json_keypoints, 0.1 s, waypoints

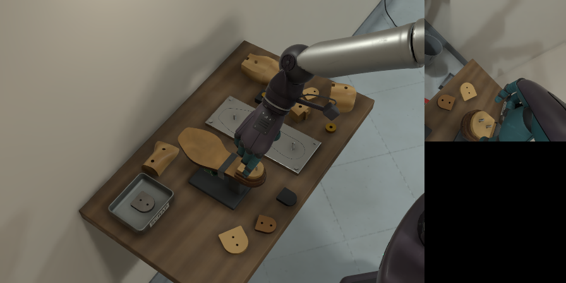R 471 99 184, 18 1 -98, -2 100 1, 43, tips 15 6 124, 15 87 126, 6 43 72, -10 40 63, -22 40 56. Camera 115 662 1158, 38 -45 -80, -81 -59 -5
{"arm": {"points": [449.5, 97.2, 302.1, 471.7, 67.1, 183.8, 470.1, 130.5, 184.3], "thumb": [14.5, 6.5, 124.2], "index": [14.6, 86.5, 125.5], "middle": [6.4, 43.3, 72.3], "ring": [-10.0, 40.2, 63.2], "little": [-21.5, 39.8, 56.0]}}

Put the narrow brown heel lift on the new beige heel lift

{"arm": {"points": [378.4, 113.1, 247.8, 426.5, 89.1, 135.9, 417.0, 152.0, 136.4], "thumb": [14.5, 6.6, 124.2], "index": [14.7, 87.5, 125.5], "middle": [6.4, 43.4, 72.8], "ring": [-10.0, 40.2, 65.1], "little": [-20.8, 38.8, 58.4]}}
